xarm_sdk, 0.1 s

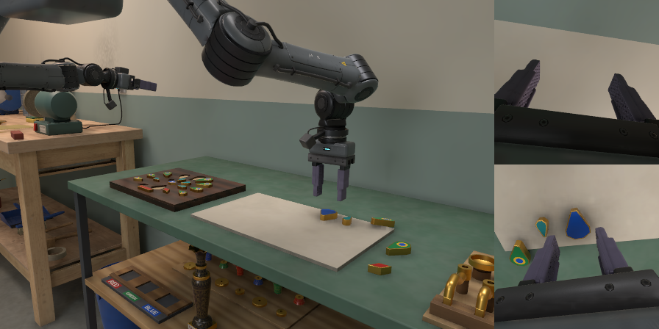R 335 -531 69, 0 0 -100, 1 100 0, 50. L 414 246 305, 98 -3 -17, 4 100 4, 94. Base. Camera -459 -899 323, 77 60 -21, 61 -79 1
right.set_servo_cartesian([335.2, -530.6, 69.3, -179.7, 0.1, 179.6])
right.set_gripper_position(456)
left.set_servo_cartesian([413.5, 245.9, 305.4, 166.4, 79.8, 164.5])
left.set_gripper_position(850)
base.move(0.0, 0.0, 0.0)

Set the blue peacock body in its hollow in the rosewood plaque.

right.set_servo_cartesian([335.2, -530.6, 68.3, -179.7, 0.1, 179.6])
base.move(-0.2, 0.2, 0.0)
